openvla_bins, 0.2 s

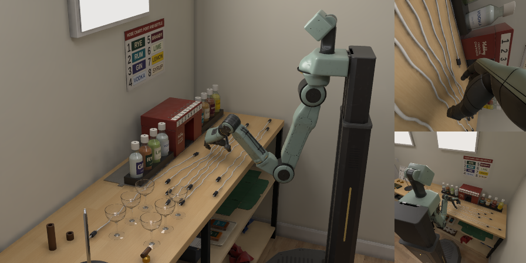R 108 84 2729, 30 51 81, -92 -8 39, 61, tips 20 2 149, 20 110 150, 8 52 90, -14 48 80. Base. Camera 1125, 0 -93 -37

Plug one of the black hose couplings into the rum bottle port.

120 127 129 126 130 131 129 128 130 128 128 128 128 128 128 128 128 128 128 128 128 128
